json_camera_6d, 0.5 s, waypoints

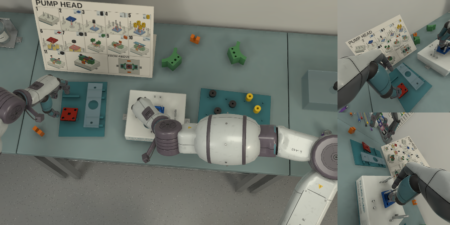R -65 4 1383, 12 2 99, -65 -75 9, 6, tips 22 39 153, 24 77 155, 9 55 93. L -365 -37 1356, 19 37 91, -32 90 -30, 43, tips 21 -15 153, 21 -101 154, 8 -55 93. Base. Camera 1437, 1 -32 -95
{"right": {"position": [-0.065, 0.004, 1.383], "rotation": [-0.747, 0.660, 0.076, -0.654, -0.751, 0.093], "gripper": 0.006, "thumb": [0.022, 0.039, 0.153], "index": [0.024, 0.077, 0.155], "middle": [0.009, 0.055, 0.093]}, "left": {"position": [-0.365, -0.037, 1.356], "rotation": [0.928, 0.234, -0.288, -0.320, 0.899, -0.300], "gripper": 0.043, "thumb": [0.021, -0.015, 0.153], "index": [0.021, -0.101, 0.154], "middle": [0.008, -0.055, 0.093]}, "base": [0.000, 0.000, 0.000]}

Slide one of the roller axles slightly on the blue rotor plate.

{"right": {"position": [-0.064, -0.003, 1.366], "rotation": [-0.829, 0.548, 0.107, -0.537, -0.835, 0.116], "gripper": 0.006, "thumb": [0.022, 0.039, 0.153], "index": [0.023, 0.076, 0.155], "middle": [0.009, 0.055, 0.093]}, "left": {"position": [-0.365, -0.037, 1.355], "rotation": [0.928, 0.234, -0.288, -0.320, 0.899, -0.300], "gripper": 0.043, "thumb": [0.021, -0.014, 0.153], "index": [0.021, -0.101, 0.154], "middle": [0.008, -0.055, 0.093]}, "base": [0.000, 0.000, 0.000]}
